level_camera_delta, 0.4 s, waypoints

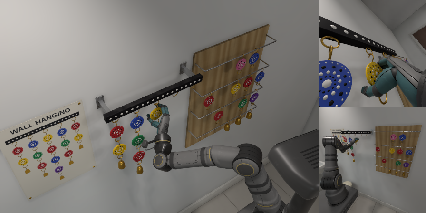R -20 908 925, -54 2 84, 64 -64 43, 41, tips 13 11 104, 18 67 105, 3 63 105. Base. Camera 2167, 0 69 72, 100 -1 0

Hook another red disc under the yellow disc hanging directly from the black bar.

R533501464500500500530t500486500i500515500m500518500 B500500500
